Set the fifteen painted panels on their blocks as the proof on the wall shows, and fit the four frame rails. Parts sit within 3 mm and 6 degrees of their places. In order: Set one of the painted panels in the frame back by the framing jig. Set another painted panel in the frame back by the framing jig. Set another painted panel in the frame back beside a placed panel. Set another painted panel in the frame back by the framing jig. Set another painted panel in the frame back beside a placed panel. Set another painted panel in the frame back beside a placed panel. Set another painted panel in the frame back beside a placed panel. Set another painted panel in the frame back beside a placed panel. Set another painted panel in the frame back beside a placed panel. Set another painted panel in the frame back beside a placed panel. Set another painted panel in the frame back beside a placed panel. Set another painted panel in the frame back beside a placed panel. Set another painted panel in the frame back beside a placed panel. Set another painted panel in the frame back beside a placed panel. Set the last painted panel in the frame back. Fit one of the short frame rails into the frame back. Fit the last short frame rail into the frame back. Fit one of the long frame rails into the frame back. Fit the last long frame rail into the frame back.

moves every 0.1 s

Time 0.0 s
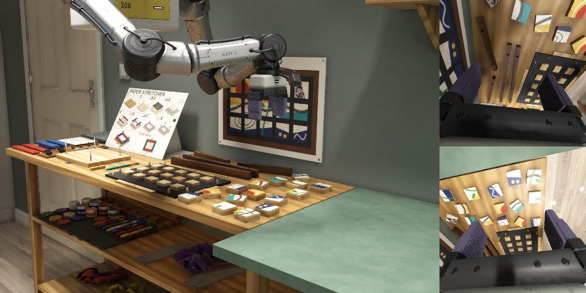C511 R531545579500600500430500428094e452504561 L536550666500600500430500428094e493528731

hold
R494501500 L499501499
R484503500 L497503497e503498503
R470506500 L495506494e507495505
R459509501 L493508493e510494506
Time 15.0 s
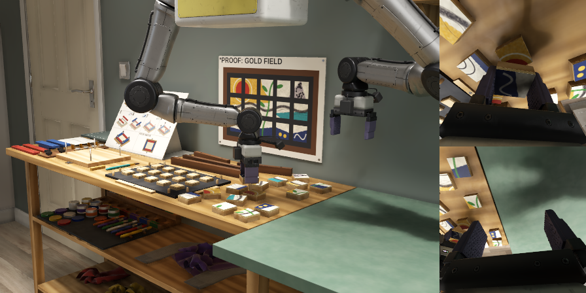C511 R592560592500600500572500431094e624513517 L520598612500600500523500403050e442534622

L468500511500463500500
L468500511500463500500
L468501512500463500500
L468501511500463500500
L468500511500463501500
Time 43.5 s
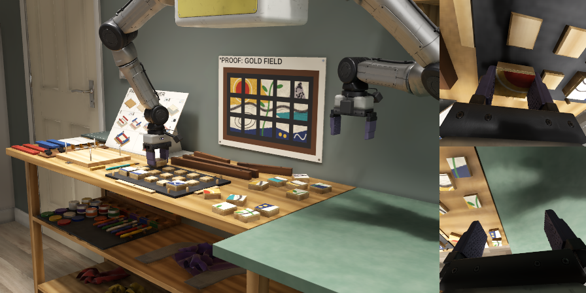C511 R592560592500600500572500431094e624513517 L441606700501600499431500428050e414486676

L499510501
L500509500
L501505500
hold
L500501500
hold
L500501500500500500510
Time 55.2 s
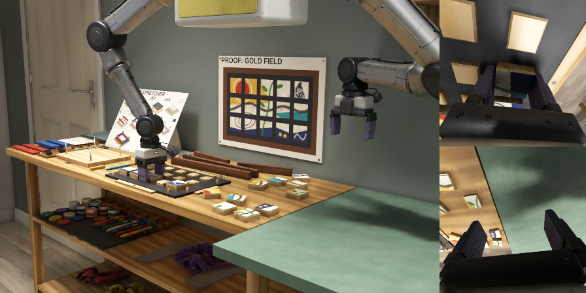C511 R592560592500600500572500431094e624513517 L442609654501600500430500428056e406489664

L500487500
L501476499500500500503
L506478493
L514488483500501500500
L524495471500502500500
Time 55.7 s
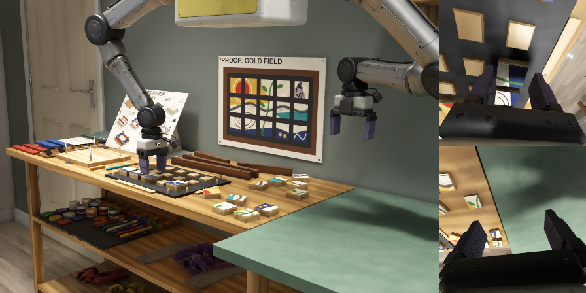C511 R592560593500600500572500431094e624513517 L443601652500600500430500429059e405485666

L530497464500502500500
L534499459500502500500
L535500457500503500500
L537500457500503500500
L537500457500502500500
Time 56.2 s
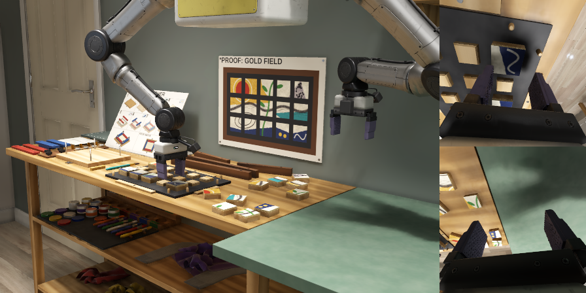C511 R592560592500600500572500431094e624513517 L463600629500600500426500432059e407499654

L536500457500502500500
L536500457500503500500
L536500457500503500500
L537500457500502500500
L536500457500502500500
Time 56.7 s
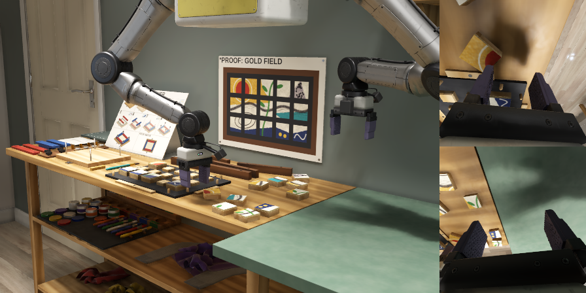C511 R592560592500600500572500431094e624513517 L482600606500600500423500436059e416517637

L536500457500502500500
L536500456500503500500
L536500456500503500500
L536500457500502500500
L536501458500502500500
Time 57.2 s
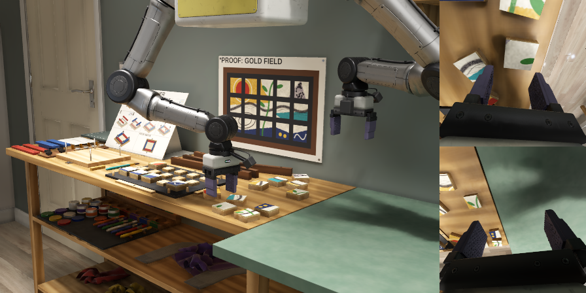C511 R592560592500600500572500431094e624513517 L500600585500600500421500439059e432530618

L534501460500502500500
L531502463500502500500
L523503472500502500500
L515503482
L507502492
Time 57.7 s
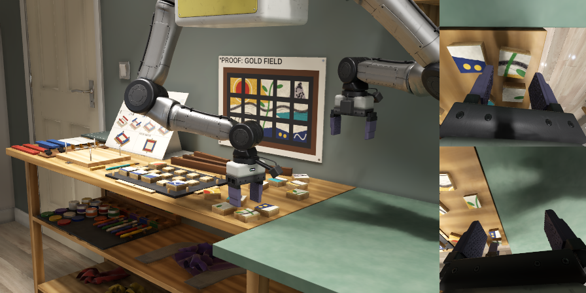C511 R592560592500600500572500431094e624513517 L517601566500600501419500442059e447535604

hold
hold
hold
L500510500
L500520500499500500500
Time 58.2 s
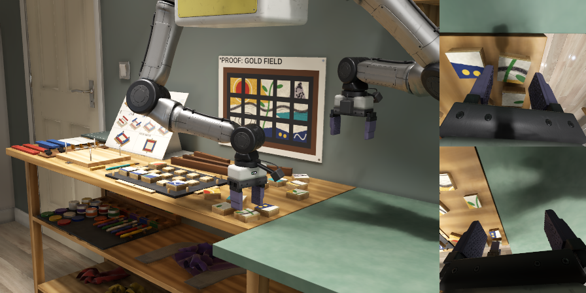C511 R592560592500600500572500431094e624513517 L517605565500600500419500442059e448535603

L500522500
L500517500500500499460
L500510500500500499460
L500504500500500500460
hold
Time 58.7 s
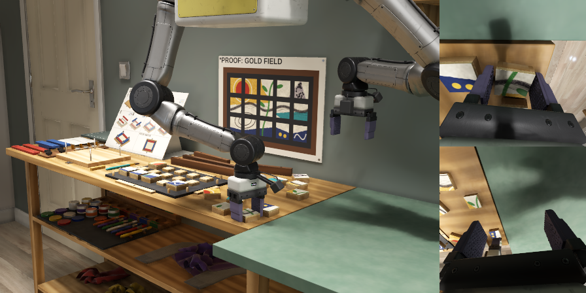C511 R592560592500600500572500431094e624513517 L517611565501600500419500442059e451536603

L500501500
L500500500500500500460
L500500500500500500490
L500500500500500500490
L500500500500500500490
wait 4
L500488500
L499476502
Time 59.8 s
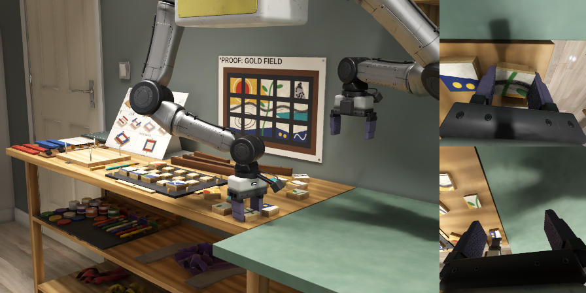C511 R592560592500600500572500431094e624513517 L517609565500600500419500442049e450536603

L494473508500503500500
L488477517500507500500
L482483528500511500500
L477490537500514500500
L474496543500517500500
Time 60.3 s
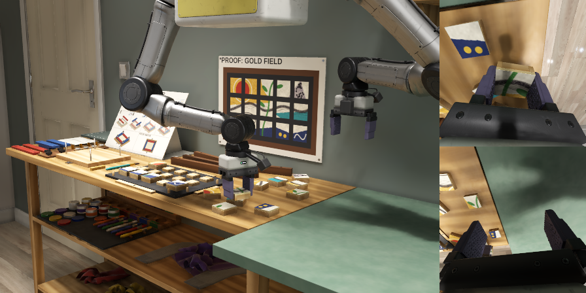C511 R592560592500600500572500431094e624513517 L510598576501600500411500455049e440533615

L473499545500518500500
L472500544500518500500
L472501544501517500500
L472501545501517500500
L472500545500517500500
